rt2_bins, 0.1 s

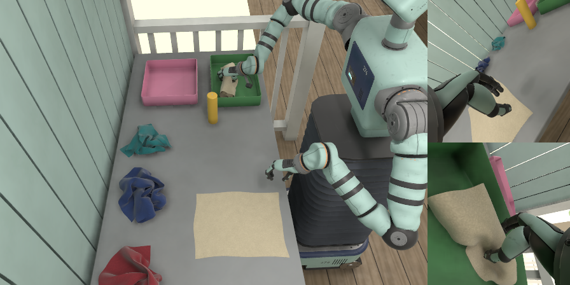R 464 -444 29, 11 -44 -89, 96 -19 21, 40, tips 13 11 104, 18 62 105, 4 65 105. L 331 177 108, 8 -2 -100, -96 28 -8, 29, tips 12 -19 105, 18 -60 105, 3 -60 106. Base. Camera 558 822 1067, -1 -65 -76, -100 4 -2

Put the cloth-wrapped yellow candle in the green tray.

0 128 128 128 128 128 128 176 128 128 128 128 128 128 128 128 128 128 128 128 128 128 128 165 128 128 128 128 128 128 128 128 128 128 128 128
